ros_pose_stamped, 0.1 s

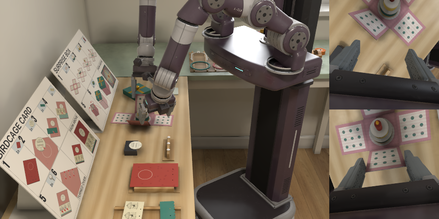R 410 -189 869, 26 34 -90, 81 -59 0, 80. L 462 -1 890, -3 -47 -88, -100 5 1, 94. Base. Camera 947 994 1592, -40 -75 -52, -88 48 -3
right_pose: {position: {x: 0.4104, y: -0.1894, z: 0.8688}, orientation: {x: -0.869, y: -0.442, z: -0.197, w: 0.098}}
right_gripper: {position: 0.0799}
left_pose: {position: {x: 0.4618, y: -0.0014, z: 0.8905}, orientation: {x: 0.671, y: -0.701, z: 0.165, w: 0.177}}
left_gripper: {position: 0.0937}
base: {forward: 0.0000, left: 0.0000, turn_left: 0.000}

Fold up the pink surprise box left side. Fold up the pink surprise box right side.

right_pose: {position: {x: 0.4004, y: -0.1802, z: 0.8671}, orientation: {x: -0.903, y: -0.375, z: -0.195, w: 0.078}}
right_gripper: {position: 0.0760}
left_pose: {position: {x: 0.4619, y: -0.0014, z: 0.8905}, orientation: {x: 0.671, y: -0.701, z: 0.165, w: 0.176}}
